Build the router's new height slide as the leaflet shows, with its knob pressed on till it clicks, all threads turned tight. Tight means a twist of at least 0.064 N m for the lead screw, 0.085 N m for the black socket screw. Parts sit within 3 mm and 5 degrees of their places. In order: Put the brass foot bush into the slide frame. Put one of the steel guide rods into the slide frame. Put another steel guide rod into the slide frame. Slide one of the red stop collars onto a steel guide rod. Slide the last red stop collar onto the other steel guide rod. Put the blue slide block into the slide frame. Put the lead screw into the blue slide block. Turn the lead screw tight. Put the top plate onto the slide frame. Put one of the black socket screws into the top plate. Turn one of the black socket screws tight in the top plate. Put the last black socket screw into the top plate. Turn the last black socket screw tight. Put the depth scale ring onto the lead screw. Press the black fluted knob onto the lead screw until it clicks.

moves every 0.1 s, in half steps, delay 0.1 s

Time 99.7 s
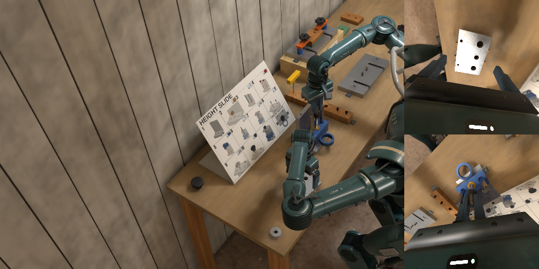C546 R556840590499600500408499460011e619786630 L534869532500600500432500574108e521812457

R500502500500608500500e502478492
R500502500500608500500
R501502498503608499500
R499502497503608499500
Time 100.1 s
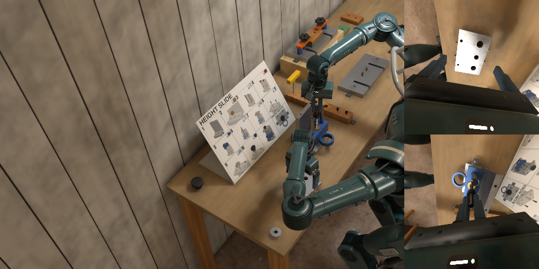C546 R556840590499600499403500526011e620782629 L534869532500600500432500574108e521812457

R500502500501608498500e502476488
R500502500500608500500
R500502500500608500500
R500502500501608498500
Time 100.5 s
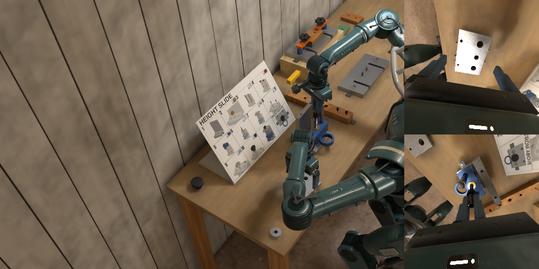C546 R556840590499600499449500586011e621778627 L534869532500600500432500574108e521812457

R500502500501608498500
R500502500501608498500e502472482
R500502500503610499500
R500502500503610499500
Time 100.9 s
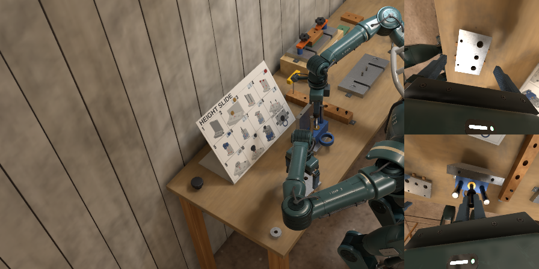C546 R556840590499600499524501597011e621773624 L534869532500600500432500574108e521812457

R500502500501608498500
R500502500501608498500
R499502502502608501500
R501502503502608501500
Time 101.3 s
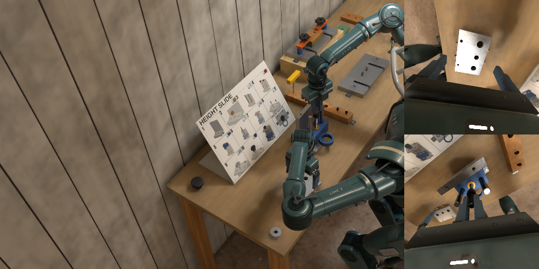C546 R555840589500600499590501544011e621768620 L534869531500600500432500574108e521812457

R501502503501610498500e499470468
R500504500501610498500
R500502500501608498500
R500502500501588498500
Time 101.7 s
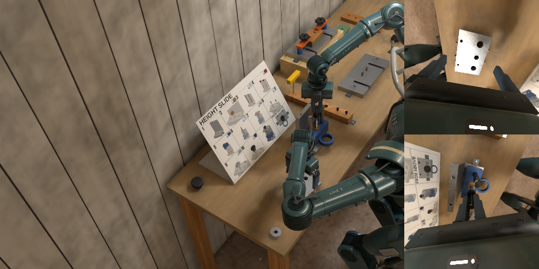C546 R555840590499600500595501468012e622761614 L534869531500600500432500574108e521812457

R499502502500568500500
R500502500500544500500
R500502500500526500500
R500502500500512500500
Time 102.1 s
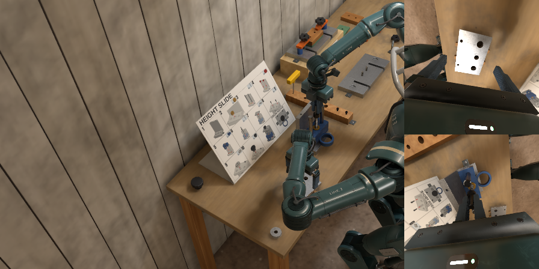C546 R555840590499600500568500427011e622758610 L534869531500600500432500574108e521812457

hold
hold
L500522500
L501542498500498500500
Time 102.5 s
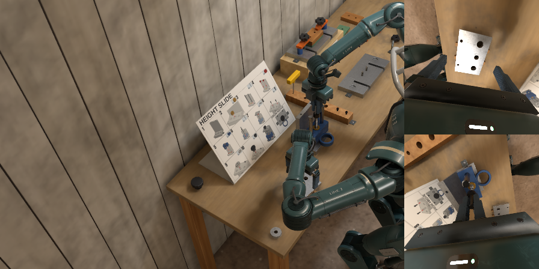C546 R555841590499600500564500423011e622758609 L534869531500600500432500574108e521812457

L501554496
L501550498500498500487
L500542500
L500532500
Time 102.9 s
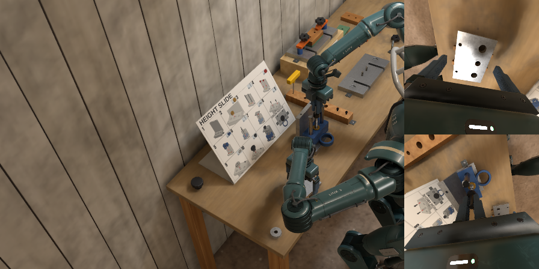C546 R555841590499600500564500423011e622758609 L534879531500600500432500573103e521816457

L502518501
hold
L500500500
hold
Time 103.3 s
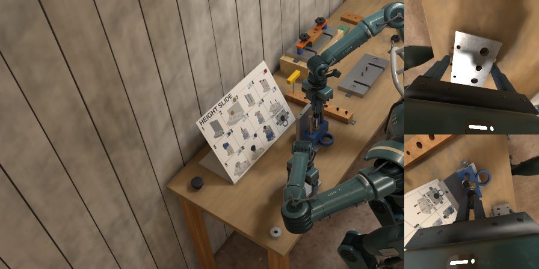C546 R555841590499600500564500423011e622758609 L534883531500600500431500573095e521818458

R500502500501500498510 L500500500500500500460
R500502500501500498508 L500500500500500500460
R500502500500500500500 L500500500500500500460
L500500500500500500460
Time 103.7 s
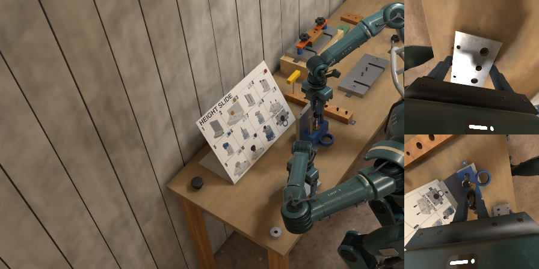C546 R556841590500600500564500423019e622758609 L534883531500600500431500573087e521818458

L500500500500500500490
L500500500500500500490
R500498500500492500500 L500498500500500500490
R500498500500454500500 L500482500
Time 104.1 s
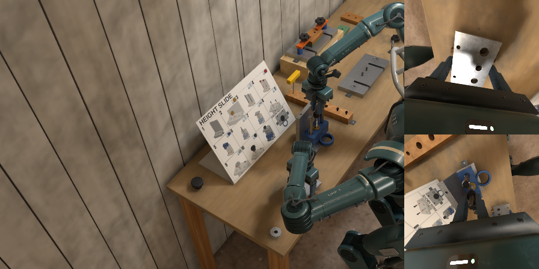C546 R556841590500600500564500423019e622758609 L534883531500600500431500573081e521818458

R500500500500410500500 L500466500500502500500
R500500500498388499500 L501460504500514500500
R500500500498384499500 L504464508500528500500
R498500499500384500500 L506466508500536500500
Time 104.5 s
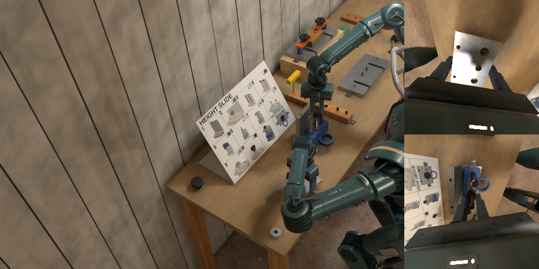C546 R556841590500600500597500476019e622762614 L534877531500600500436500577081e521816458

R500500500499384502500 L507464511500538500500
R501500498498384499500 L509464511500538500500e494480513
R500500500498384499500e498526520 L508466513500538500500
R500500500500384500500 L509466511500538500500
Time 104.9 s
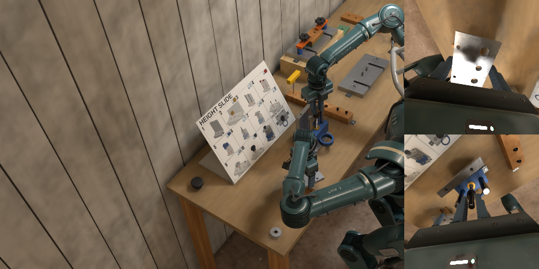C546 R556841590500600500583500555019e621768621 L536870534500600500460500592081e520813460

R501500498499384502500 L510464514500538500500
R501502498500384500500 L514464515500538500500
R500500500498384499500 L512466514500538500500
R500498500498384499500e498522514 L514466515500540500500
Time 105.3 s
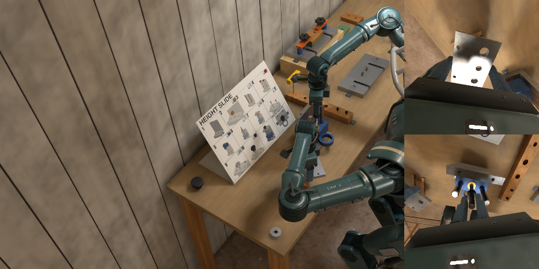C546 R555841590500600500515500599019e621774624 L538863536500600500487500599081e519810464

R500500500500384500500 L514466515500540500500
R500500500500384500500 L515466517500538500500
R500494500498390499513 L515468517500538500500
R500464500498430499500 L514470515500538500500
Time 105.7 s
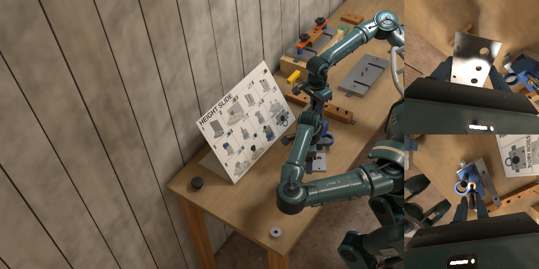C546 R555841590500600500437500578019e620779627 L541856540500600500515500599081e518808468

R503436503500470500511 L514470515500538500500
R522438517499480502500 L516470516500538500500
R543462537500472500500e550484528 L515472517500538500500
R562496551500466500500 L515474517500538500500
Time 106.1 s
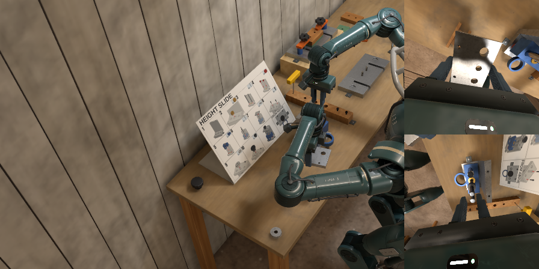C546 R558830592499600500418500557027e622778628 L545851543500600500542500591081e517805473

R567522555500464500500 L514474515500538500500
R569544553498462499500 L516474516500538500500
R567558553499462497500 L515476517500538500500
R564568550501462498500 L514478517500538500500
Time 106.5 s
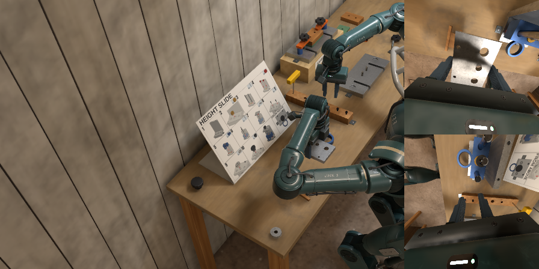C546 R570834602499600500407499536030e636781638 L547846546500600500563500578081e517803479

R557572545500462500500 L512478516500538500500
R553576540500462500500e555538526 L512478516500538500500
R547578536500462500500 L514480517500538500500e502484521
R539578529500464500500 L512480514500538500500
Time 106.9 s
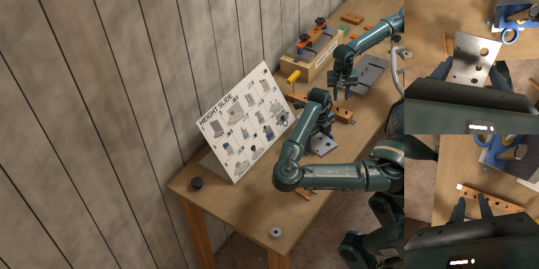C546 R584851612500600500400500506030e649790646 L550841550500600500584501554081e517802484

R533574523500466500500 L512480514500540500500
R524558516501472498500 L512482516500540500500
R516540509500480500500 L512482516501538498500
R507520504500490500500 L510484516501538498500e505478516
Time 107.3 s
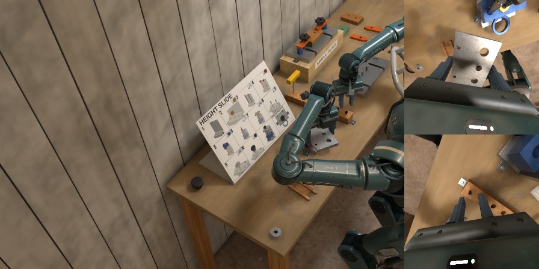C546 R590865617500600500401500484030e656798649 L553838553500600500596500528081e517799489

L510484516500538500500e506472514
L510484516502538501500e505482516
R500500500500500500500 L510484516500538500500e505490523
L509486518500538500500
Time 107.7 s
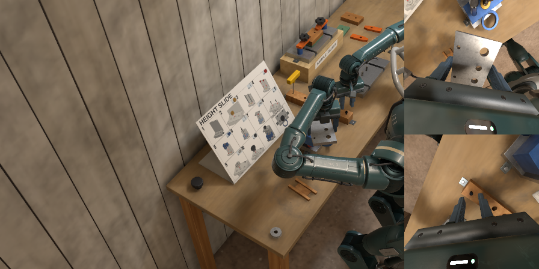C546 R591866617500600500402500481030e657799649 L555835557500600500600500501081e518796492

L509486519500538500500
L509486519500538500500e507478517
L509486519500538500500e509474518
L508488521502538501500e509484519
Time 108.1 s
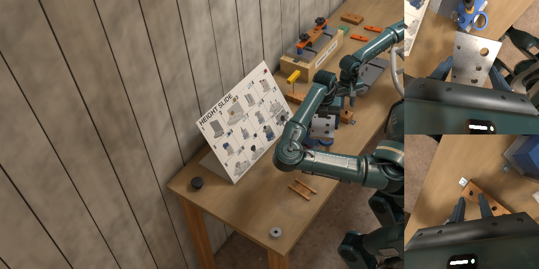C546 R590866617500600500402500481030e657799649 L557832561500600500596500473081e519794497

L507490525500538500500e507494525
L504490528500538500500
L503490530500536500500
L503496530500528500500
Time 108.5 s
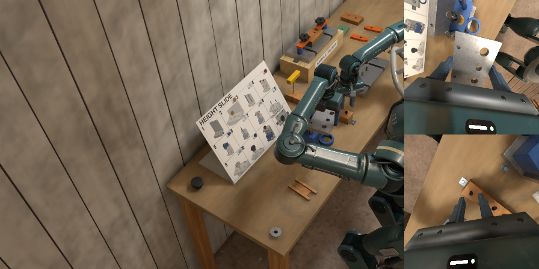C546 R590866617500600500402500481030e657799649 L558830566500600500585500448081e521791502

L502498528500518500500
L500500519500510500500
L500498508e502492501
Le502486494
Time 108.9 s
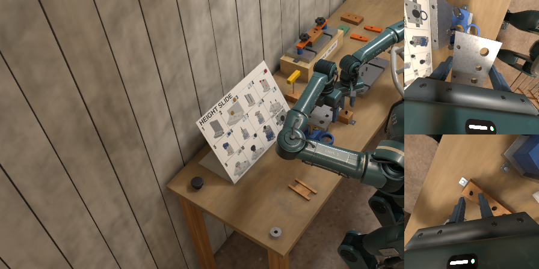C546 R590867617500600500402500481030e657799649 L558830571500600500578500437081e522792507

L500496500502500501500
hold
hold
hold
L495498517500502500500
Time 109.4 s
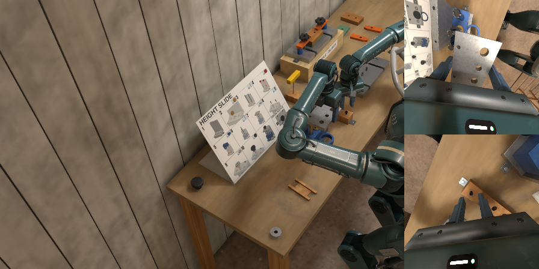C546 R590867617500600500402500481030e657799649 L558830571500600500578501437081e522790506

L491500537500504500500
L488500553500506500500
L486500558500508500500
L486500558500508500500
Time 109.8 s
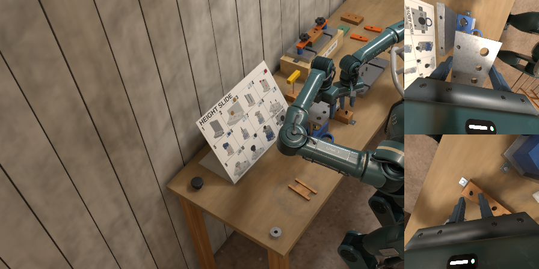C546 R590867617500600500402500481030e657799649 L556830577500600500576500435081e524791511

L485500556499508502500
L486500550499506502500
L489500543502506501500
L494506525
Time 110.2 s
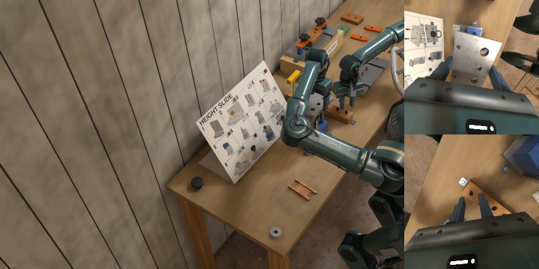C546 R590866617500600500402500481030e657799649 L553831589499600499573500431081e528791520

L498514508
L500518500
L501516498
L500510500
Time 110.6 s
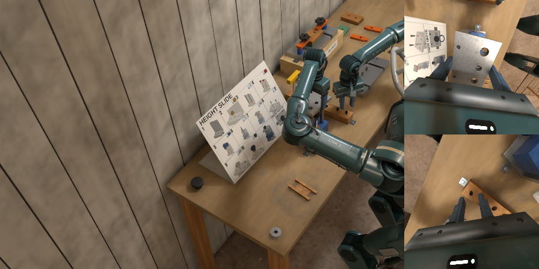C546 R590866617500600500402500481030e657799649 L553834592499600500571501430081e529792522

hold
hold
hold
L501514498
L501528498
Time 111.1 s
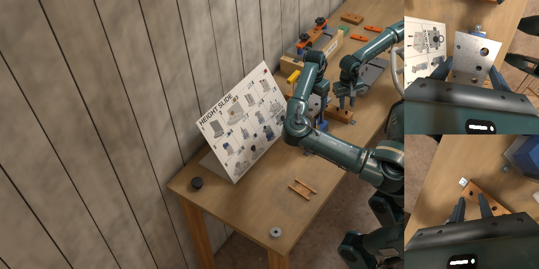C546 R590866617500600500402500481030e657799649 L553835592500600500571501430081e528793522

L498530499
L498520499
L500512500500498500500
L500508500500494500500
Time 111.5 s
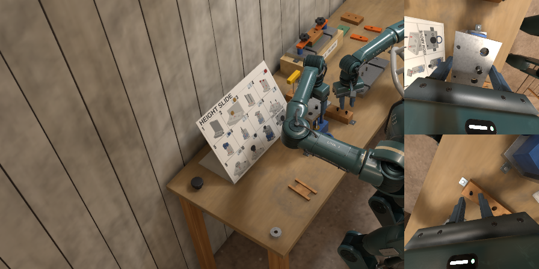C546 R590867617500600500402500481030e657799649 L552840592500600500571501430081e528796522

L500504500500488500500
L499504497500484500500
L501506498500488500500
L500508500500494500500
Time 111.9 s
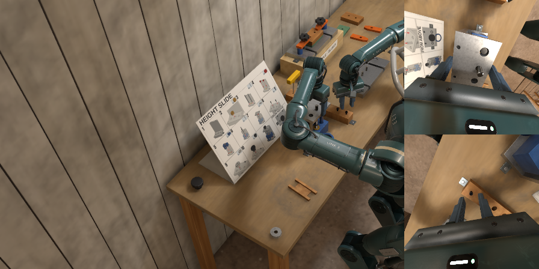C546 R590867617500600500402500481030e657799649 L552842592500600500577500436081e527797522

L500504500
hold
hold
L500500500500500500512
